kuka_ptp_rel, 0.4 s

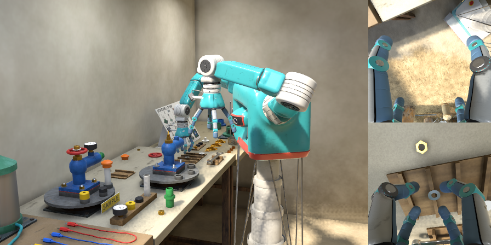R joints 93 82 -122 120 -92 49 42, 353 -379 58, -2 2 -100, -99 -16 1, 44, tips 0 -29 123, 29 0 123, 0 29 123, -29 0 123. L joints 53 104 -25 124 -63 102 -46, 304 402 328, 0 0 -100, 0 -100 0, 126, tips 0 73 123, 73 0 123, 0 -73 123, -73 0 123. Torso joints 451. Base. Camera 481 1699 605, -6 -98 -19, -100 7 -2

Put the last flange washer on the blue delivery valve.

R: PTP_REL {A1 -0.66, A2 0.66, A3 -0.38, A4 -0.06, A5 -0.81, A6 -0.56, A7 -0.45}
L: PTP_REL {A1 0.05, A2 0.04, A3 0.05, A4 0.11, A5 0.07, A6 0.01, A7 0.11}
